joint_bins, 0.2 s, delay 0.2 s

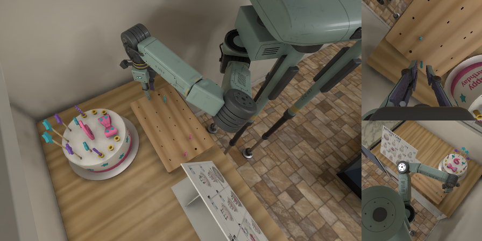R joints -72 110 71 119 63 96 -30, 605 45 970, 0 1 -100, 38 92 1, 21. Torso joints 609. Base. Camera 553 539 1591, -9 -46 -88, -99 16 1

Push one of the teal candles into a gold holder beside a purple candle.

128 125 134 132 134 124 127 44 128 128 128 128
